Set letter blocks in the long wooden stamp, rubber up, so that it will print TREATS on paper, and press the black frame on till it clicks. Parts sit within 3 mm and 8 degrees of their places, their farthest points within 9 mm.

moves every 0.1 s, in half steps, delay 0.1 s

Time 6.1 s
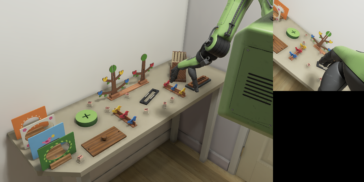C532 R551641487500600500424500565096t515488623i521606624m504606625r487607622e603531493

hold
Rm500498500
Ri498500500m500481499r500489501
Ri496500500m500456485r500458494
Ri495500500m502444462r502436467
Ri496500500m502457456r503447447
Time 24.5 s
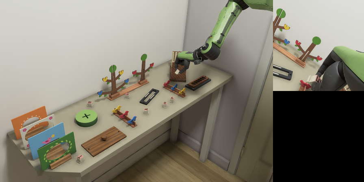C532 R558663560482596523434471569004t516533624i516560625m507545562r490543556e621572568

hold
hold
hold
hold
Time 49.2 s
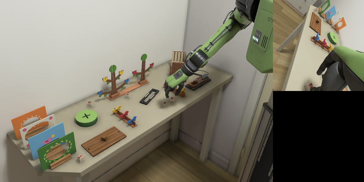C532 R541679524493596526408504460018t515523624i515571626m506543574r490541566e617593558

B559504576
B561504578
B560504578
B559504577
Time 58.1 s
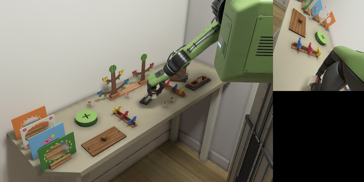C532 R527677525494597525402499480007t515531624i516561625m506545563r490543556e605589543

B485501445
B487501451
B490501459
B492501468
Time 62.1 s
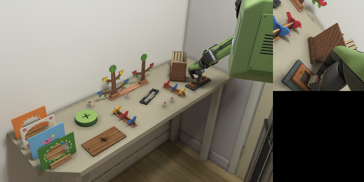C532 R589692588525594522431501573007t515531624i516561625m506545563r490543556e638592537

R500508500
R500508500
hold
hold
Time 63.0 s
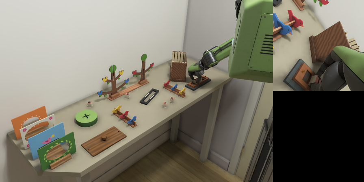C532 R589694588525594522431501573008t515530624i515562625m506545563r490543556e638595535

Rt500496500i500503500
Rt500495500i500506500m500500502r500499502
Rt500497500m500499505r500498506
Rt500498500m500499504r500497507
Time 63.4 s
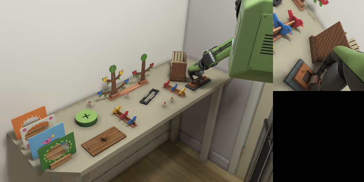C532 R589694588525594522431501573015t515525624i515566625m506544564r490543557e638594535

Rm500499507r500498507
Rm500500503r500499505
R500496500
R500486500m500500502
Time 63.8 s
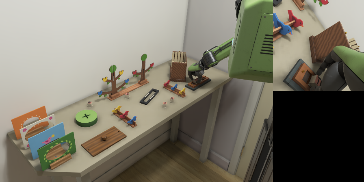C532 R589694588525594522431501573016t515525624i516569625m506543570r490540565e638594535

R500478500m500500502
R501470498m500500502
R500466500t500499500i500501500m500500502
R503460503499502497500m500500502
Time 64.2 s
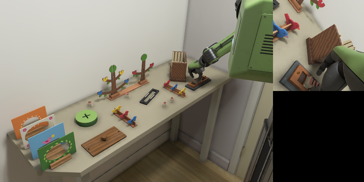C532 R589689588525594522431501573017t515524624i516569625m506543572r490540566e638588538

R501462492500510500500
R496470467501524504500
R494478448501536511500
R494486439503542516500
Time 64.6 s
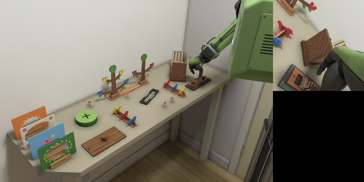C532 R588682584526595519441500580018t515524624i516570625m507543574r490540566e634577545

R497492442504540514500
R499494451503532511500
R498496468502522507500
R499498485
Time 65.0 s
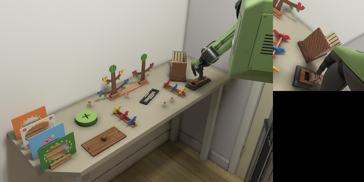C532 R587680573521597515464493593018t515524624i516570625m507543574r490540566e637580542

R499500496
hold
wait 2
B500500501
B496500508
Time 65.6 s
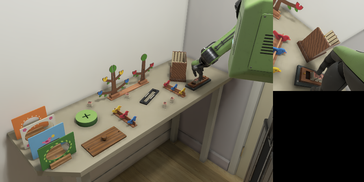C532 R587680572521597515466493594018t515524624i516570625m507543574r490540566e638582541

B489500521
B480499538
R501498498 B473499553
B468498563
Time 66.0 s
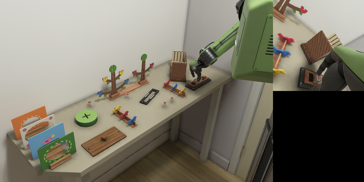C532 R583680570520597516461493592018t515524624i516570625m507543574r490540566e636582542

B464498570
R498500499 B462497574
B462497574
B464497571
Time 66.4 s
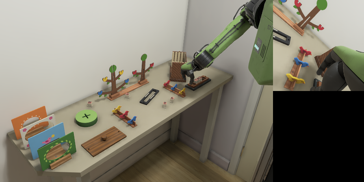C532 R569680561516597520444493582018t515524624i516570625m507543574r490540566e627582544

B467498563
B472498553
B479499541
B487499526
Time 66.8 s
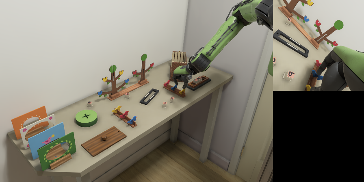C532 R559679549512597523429492570018t515524624i516570625m507543574r490540566e619583544

R499500502 B495499510
hold
hold
hold
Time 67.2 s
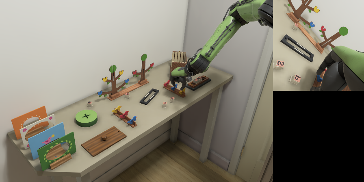C532 R556679546511597523426493567018t515524624i516570625m507543574r490540566e616582543

hold
R491498516505510504500 B500500500
R478496535510524507500
R471496545513536511500
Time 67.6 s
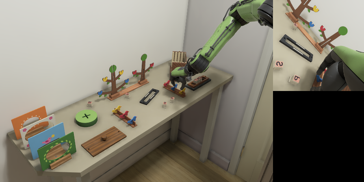C532 R555679548511596524428491569018t515524624i516570625m507543574r490540566e616583543

R473498546513544511500
R476504536512550510500
R480510523506552506500
R483518501502554501500
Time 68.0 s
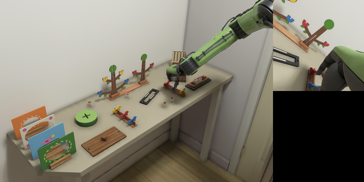C532 R550680557512595529453479586018t515524624i516570625m507543574r490540566e617598536

R482524477497554497500
R477528448489550494500
R471528426484546491500
R469522412481540488500
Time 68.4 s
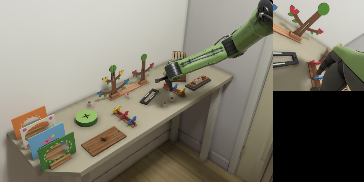C532 R546685552524595520490482598018t515524624i516570625m507543574r490540566e607616522

R467516412481532488500
R472508430484520491500
R482502452489512494500
R491502474
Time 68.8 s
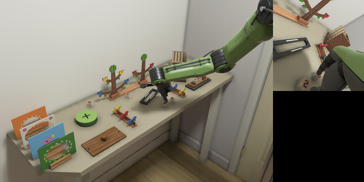C532 R540689534534594500512495599018t515524624i516570625m507543574r490540566e592624508

R497500491498502499500
hold
R500500500
hold
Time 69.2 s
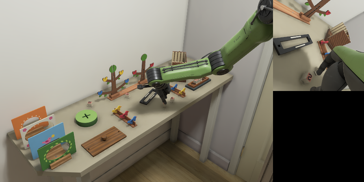C532 R539689530535594497515497599018t515524624i516570625m507543574r490540566e590625506

hold
hold
R501502503
hold
R500500500
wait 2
R499510508498500499500
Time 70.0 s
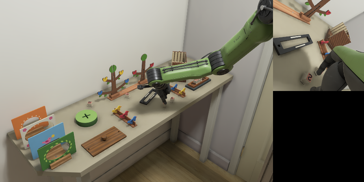C532 R539689530535594497515497599018t515524624i516570625m507543574r490540566e590625506

R499522516
R499528516498500499500
R498530512497500501500
R500526506
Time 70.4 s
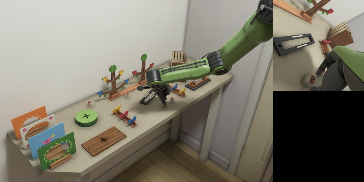C532 R539693533536593496515498599018t515524624i516570625m507543574r490540566e588625505

R502520501499500504500
hold
hold
hold
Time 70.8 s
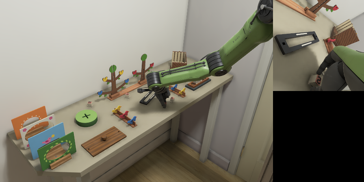C532 R539698534534594495515500599018t515524624i516570625m507543574r490540566e588625504

Rt500504500i499496500
R500500500t500505500
Ri500495500
Rt500504500i500495500
Rt500504500i501495500
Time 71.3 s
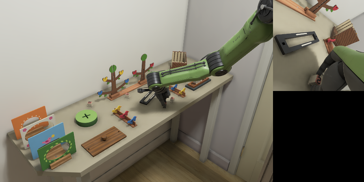C532 R539698534534594495515500599012t515528624i515567625m507543574r490540566e588625504

R500500500t500504500i500495500
Rt500504500i501494500
Rt500503499i500496499
Rt501508498i502491497m500500498r500500498
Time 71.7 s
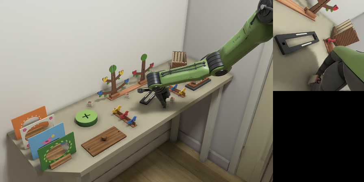C532 R539698534534594495515500599007t515530625i515563626m507543574r490540566e588625504

Rt501513496i502486495m500500497r500500497
Rt501514495i502487495
Rt502515495i502486495m500500497r500500497
Rm500500497r500500497
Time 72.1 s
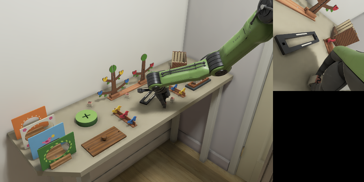C532 R539698534534594495515500599006t515531624i516561625m507543571r490540563e588625504

Rm500500497
Rm500500497r500501497
R500498500
R500492500m500500497r500501497
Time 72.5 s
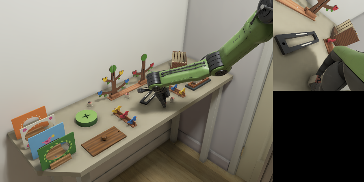C532 R539698534534594495515500599006t515531624i516561625m507543568r490541559e588625504

R500486500503500499500
R500478500m500500497r500501498
R500472500503500499500
R501460503505498497500
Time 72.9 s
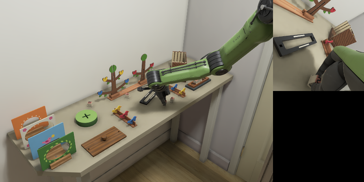C532 R539694534535594496515498599006t515531624i516561625m507544565r490542557e589625505

R505452512509496499500m500501499r500501499
R518460542513486504500
R532476571518476510500
R538484586519466512500
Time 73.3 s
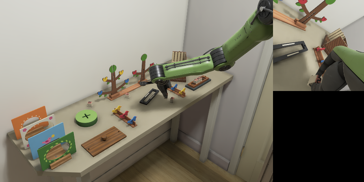C532 R541686540533594507508490599006t515531624i516561625m507544563r490543556e593623511

R535482581517460512500
R527482559513458511500
R521482538508460507500
R514486521503466503500
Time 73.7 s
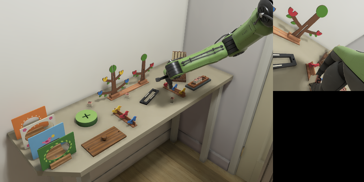C532 R547682556520595525480479596006t515531624i516561625m507544563r490543556e609612526

R510492509501474503500
R506496502499486502500
hold
hold
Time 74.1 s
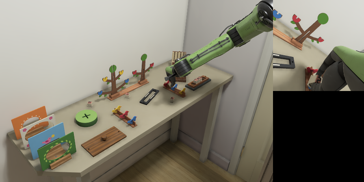C532 R549681558514595529466477591006t515531624i516561625m507544563r490543556e615603533

B500500499
B504500489
B512500472
R502502501 B519499454
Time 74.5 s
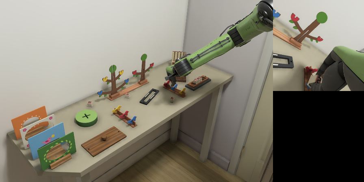C532 R551681560515595529468477592006t515531624i516561625m507544563r490543556e615603533

R499502502 B522499445
B521499447
B517499458
B510500475
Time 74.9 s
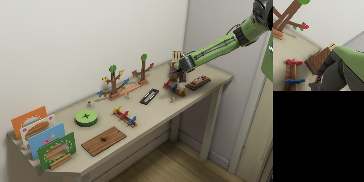C532 R563681571519595526482477596006t515531624i516561625m507544563r490543556e623603534

R501498498
R499498497
hold
hold
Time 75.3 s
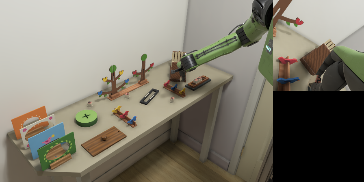C532 R566681572520595525485477596006t515531624i516561625m507544563r490543556e625604534

hold
R509504511501492498500
R520508523499482496500
R533512534498472493500
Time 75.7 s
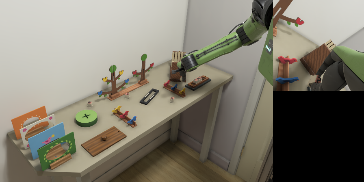C532 R567681574520594526481478596006t515531624i516561625m507544563r490543556e625603535

R542516539495464490500
R547516538492458487500
R548514532488454484500
R547512523487458483500
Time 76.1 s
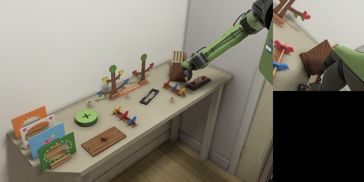C532 R576685582520594528454484587006t515531624i516561625m507544563r490543556e629591540

R542510513486466485500
R532508506489474488500
R523504501492482491500
R513502500495492496500
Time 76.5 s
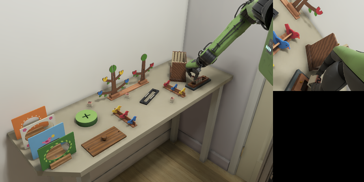C532 R584687585524594524433498574006t515531624i516561625m507544563r490543556e629580545

R504500499
R503500499500500500500
hold
hold
R500506500
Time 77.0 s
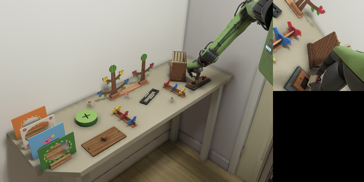C532 R585687585525594524432500573006t515531624i516561625m507544563r490543556e629579545

R498514499
R500520500
R500520500
R498516499
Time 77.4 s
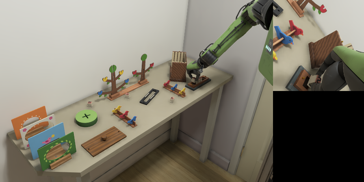C532 R585689585525594524432500573006t515531624i516561625m507544563r490543556e631583543

R498512499
R500510500
R500506500
R500504500
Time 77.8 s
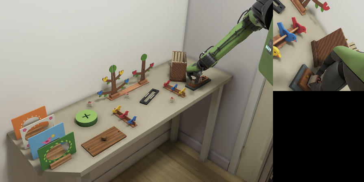C532 R585692585525594524432500573006t515531624i516561625m507544563r490543556e633588541

R500504500
R498506499
R498506499
hold
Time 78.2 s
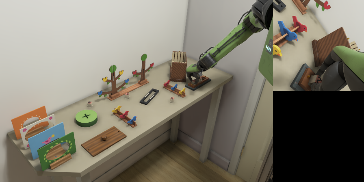C532 R585694585525594523432500573006t515531624i516561625m507544563r490543556e633590540

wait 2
Rt501507498i501493498
Rt499500500i500499500
Rt500499500i500502500
Rt500497500i500503500
Rt501497500i500504500
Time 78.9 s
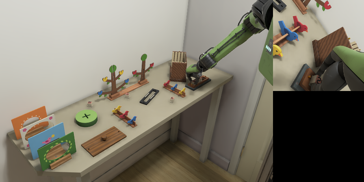C532 R585694585525594524432500573008t515530624i516562626m507544563r490543556e633590540

Rt501495500i500506500m500500502r500499502
Rt500497500m500499505r500498506
Rt499498500m500500506r500498508
Rm499500506r500498506
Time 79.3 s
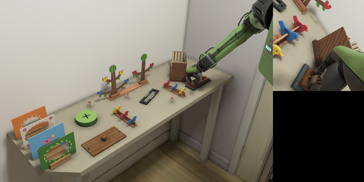C532 R585694585525594523432500573015t516525624i516568625m507544565r490542558e633590540

Rm499500506r500499505
R500496500t500499500i499500500m500500502
R500486500m500500502
R500476500m500500502
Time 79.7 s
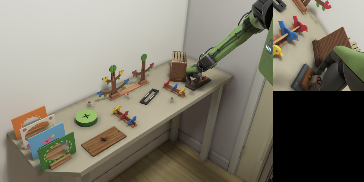C532 R585694585525594523432500573016t515525624i516569625m506544572r490540565e633590540

R500470500
R490472493499498502500t500499500i500501500
R467476477499496504500
R445474461498494506500
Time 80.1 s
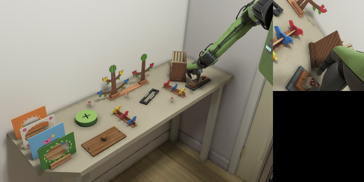C532 R584688584524594524431499573017t515524624i515570625m506543574r490540566e630582544

R431470446498490508500
R424464436498488508500
R425462432497488510500
R437464436495490509500
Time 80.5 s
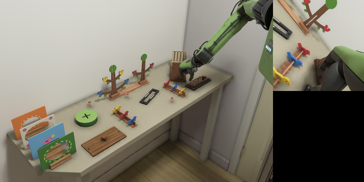C532 R570682574518596524427497568018t515524624i515571625m506544574r490540566e624577547

R452470447496492507500
R472482464499494504500
R488492484
hold
